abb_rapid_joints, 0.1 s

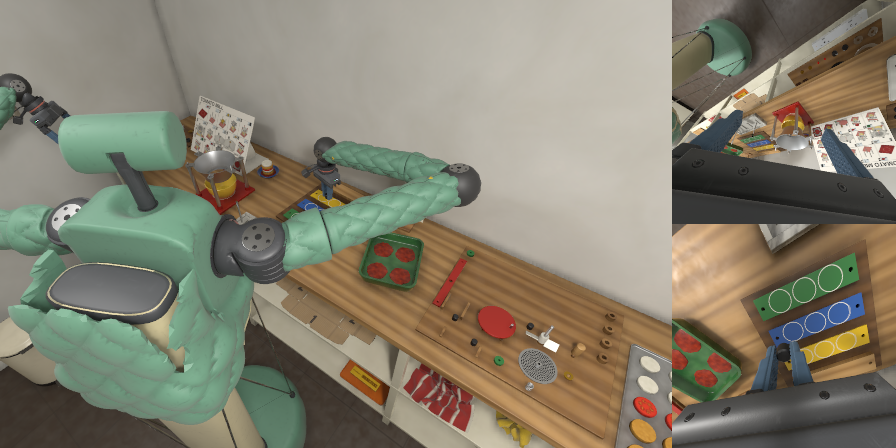R joints 102 63 -110 126 -91 80 -77, 610 -287 194, -1 0 -100, 65 76 0, 18. L joints 111 99 -89 110 117 -98 -56, 520 640 423, 12 -41 -90, 96 29 0, 110. Torso joints 760. Base. Camera -454 -516 1098, 70 13 -70, 17 -99 -1
T_ROB_R: MoveAbsJ [102.1,62.8,-109.6,126.2,-90.6,79.6,-76.7], vmax, fine, tool0;
T_ROB_R: g_MoveTo 17.9;
T_ROB_L: MoveAbsJ [110.9,99.1,-89.3,110.2,116.6,-97.8,-55.9], vmax, fine, tool0;
T_ROB_L: g_MoveTo 110.0;
Set_torso [759.7];
Set_base [0.0,0.0,0.0];

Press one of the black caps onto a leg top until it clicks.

T_ROB_R: MoveAbsJ [101.6,56.6,-107.8,123.8,-89.1,79.4,-73.1], vmax, fine, tool0;
T_ROB_R: g_MoveTo 0.0;
T_ROB_L: MoveAbsJ [111.0,99.0,-89.1,110.2,116.7,-97.9,-55.8], vmax, fine, tool0;
Set_torso [758.4];
